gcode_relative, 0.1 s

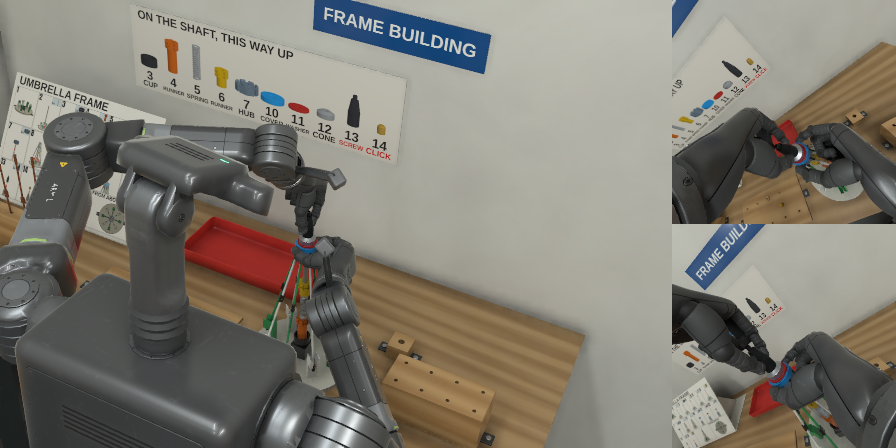R 547 74 281, 41 88 -26, 91 -42 0, 22, tips 15 21 124, 15 72 125, 6 45 62, -11 43 56, -22 42 51. L 548 80 328, -2 0 -100, -100 0 2, 5, tips 14 -33 124, 17 -62 125, 7 -45 69, -10 -41 61, -21 -40 56. Base. Camera -572 -457 1247, 74 32 -59, 44 -90 6

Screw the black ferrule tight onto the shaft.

T1 G91 G1 X0.0 Y0.0 Z0.0 A0.0 B0.0 C0.0 S7.4
T2 G91 G1 X0.0 Y0.0 Z0.0 A0.0 B0.0 C0.0 S0.0
T2 M100 (thumb) -0.6 -1.0 0.0
